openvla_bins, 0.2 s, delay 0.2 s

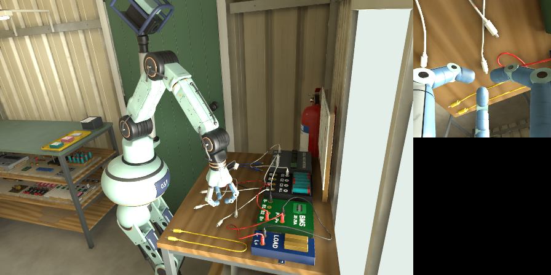R 54 241 1027, 10 92 38, 21 36 -91, 24, tips 0 -20 132, 18 10 132, -17 10 133. Base. Camera 711, -9 -92 -39

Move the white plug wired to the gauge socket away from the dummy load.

128 140 135 133 171 148 44 128 128 128 128 128 128 128 128 128 128 128 128
